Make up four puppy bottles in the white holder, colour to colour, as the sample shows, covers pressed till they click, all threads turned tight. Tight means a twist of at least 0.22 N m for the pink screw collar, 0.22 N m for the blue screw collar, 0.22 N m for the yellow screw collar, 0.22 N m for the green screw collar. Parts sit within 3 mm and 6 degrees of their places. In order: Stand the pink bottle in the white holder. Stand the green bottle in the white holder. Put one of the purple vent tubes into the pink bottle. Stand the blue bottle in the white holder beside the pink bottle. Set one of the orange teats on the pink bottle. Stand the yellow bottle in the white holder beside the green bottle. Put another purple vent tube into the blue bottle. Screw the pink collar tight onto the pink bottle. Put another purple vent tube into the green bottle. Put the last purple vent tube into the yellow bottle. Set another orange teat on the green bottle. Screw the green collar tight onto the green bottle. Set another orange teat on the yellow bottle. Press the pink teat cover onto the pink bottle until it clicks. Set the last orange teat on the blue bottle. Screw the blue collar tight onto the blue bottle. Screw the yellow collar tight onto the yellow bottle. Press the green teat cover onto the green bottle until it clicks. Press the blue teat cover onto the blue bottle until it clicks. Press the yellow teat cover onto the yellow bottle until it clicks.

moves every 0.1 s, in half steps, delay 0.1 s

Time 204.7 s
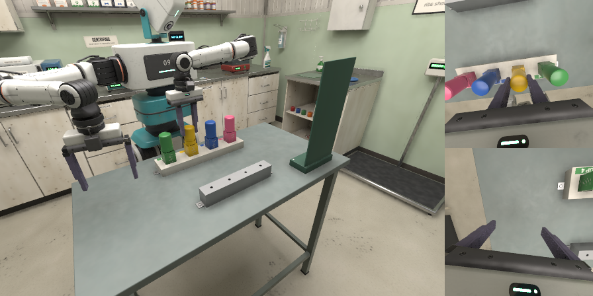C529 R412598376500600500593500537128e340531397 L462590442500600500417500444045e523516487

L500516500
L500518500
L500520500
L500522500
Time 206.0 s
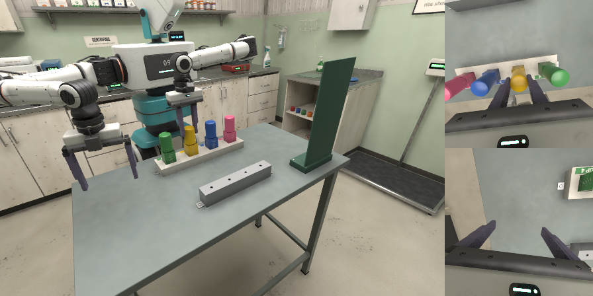C529 R412598376500600500593500537128e340531397 L462590442500600500417500444066e523516487

hold
hold
L500494500
L500468500
L504440502500500500540e501462512
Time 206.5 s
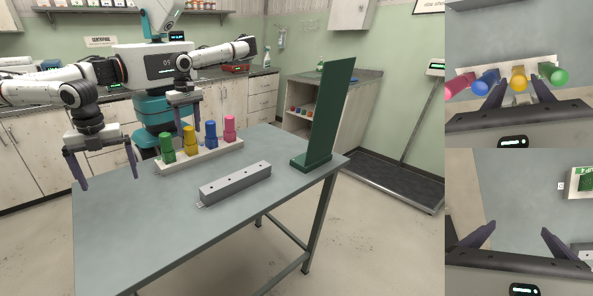C529 R412598376500600500593500537128e340531397 L463587442500600500417500444067e523515487

L524428507500498500540
L549428512500498500540
L575452516500498500540
L593480521500498500540
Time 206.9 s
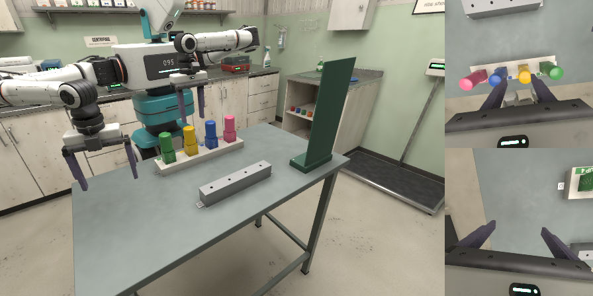C529 R412598376500600500593500537128e340531397 L472573445500600500418500443081e528508495

L601500525502498500540
L601512525502498500526
L601518523
L601522523500498498500
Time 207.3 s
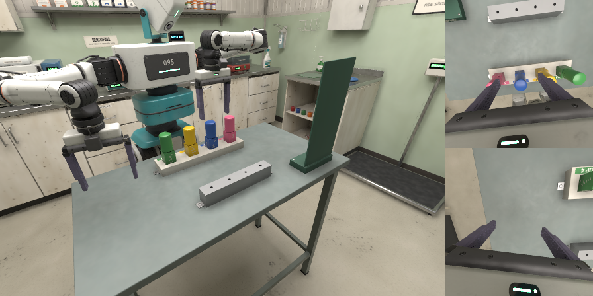C529 R412598376500600500593500537128e340531397 L494575450499600500418499442107e539512510

L599524523500496498500e531516567
L599524525
L599522523
L599522523500498500500
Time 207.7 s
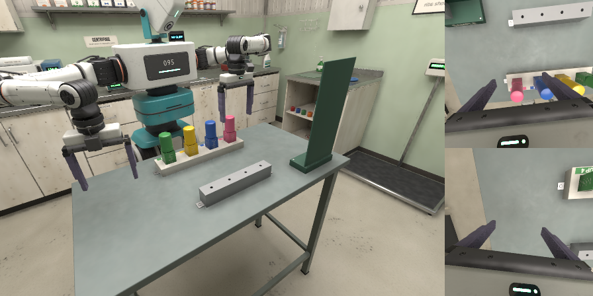C529 R412598376500600500593500537128e340531397 L516580455500600500419500441128e545517525

L601522523
L601524523500496498500
L599524523
L595522521e504506532
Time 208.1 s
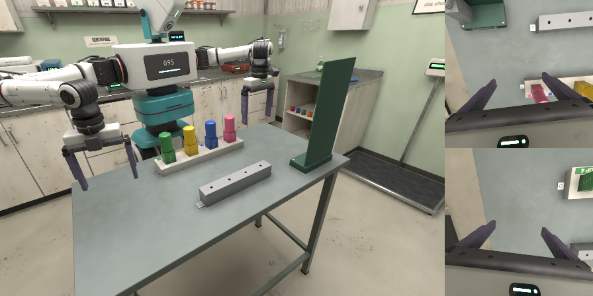C529 R412598376500600500593500537128e340531397 L538585460499600500421499439128e548522535

Re502498498 L579518518
L557512513500498498500
L528506507
hold
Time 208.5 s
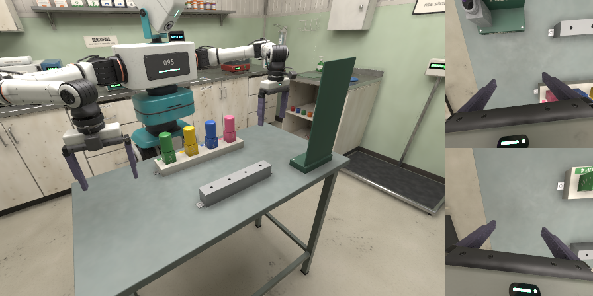C529 R412598376500600500593500537128e340531397 L551588464500600500421500438128e548522539

hold
L500498500
hold
L500500500
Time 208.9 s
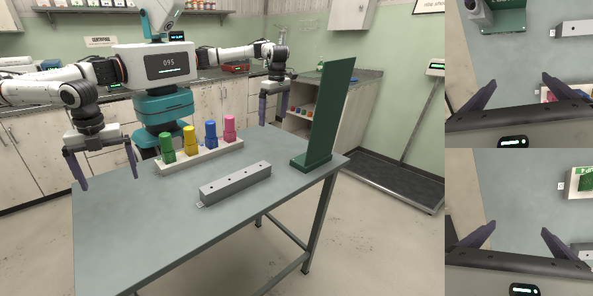C529 R412598376500600500593500537128e340531397 L551588464500600500421500438128e548522539

hold
hold
hold
hold
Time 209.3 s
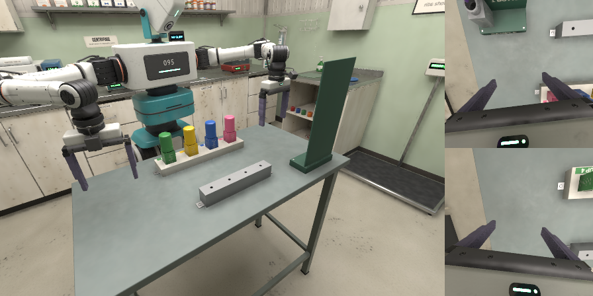C529 R412598376500600500593500537128e340531397 L551588464500600500421500438128e548522539

hold
hold
hold
hold
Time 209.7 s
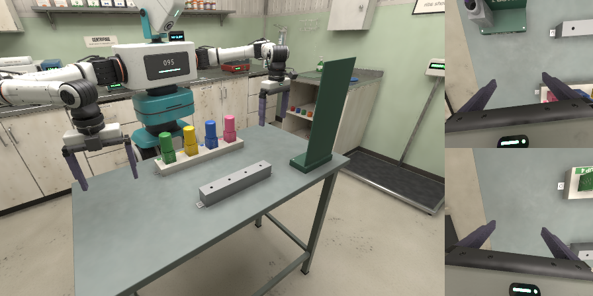C529 R412598376500600500593500537128e340531397 L551588464500600500421500438128e548522539

done
